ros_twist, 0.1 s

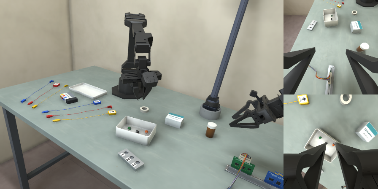R 340 -199 947, -10 -1 -99, -80 60 8, 21. L 329 151 981, 12 -69 -72, -99 -8 -9, 66. Camera 953 203 1290, -76 -50 -41, -57 82 8

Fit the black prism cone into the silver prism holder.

right_twist: {linear: {x: 0.031, y: 0.048, z: -0.073}, angular: {x: -0.07, y: 0.09, z: 1.45}}
right_gripper: {position: 0.021}
left_twist: {linear: {x: 0.000, y: 0.000, z: 0.000}, angular: {x: 0.00, y: 0.00, z: 0.00}}
left_gripper: {position: 0.066}
